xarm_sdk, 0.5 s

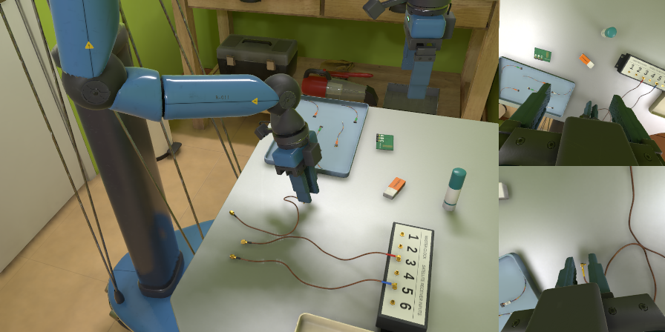R 348 -145 815, 25 -12 -96, -43 -90 0, 22. L 527 -69 1045, 0 0 -100, 0 -100 0, 94. Camera 375 -825 1456, -16 75 -64, 99 16 -6
right.set_servo_cartesian([347.6, -144.6, 815.0, 179.9, -16.2, -25.5])
right.set_gripper_position(199)
left.set_servo_cartesian([527.4, -69.0, 1044.6, -180.0, 0.0, 0.1])
left.set_gripper_position(850)

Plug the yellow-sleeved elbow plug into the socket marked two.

right.set_servo_cartesian([348.6, -144.2, 795.0, 179.9, -16.2, -26.1])
right.set_gripper_position(172)
left.set_servo_cartesian([527.5, -69.0, 1044.5, -180.0, 0.0, 0.1])
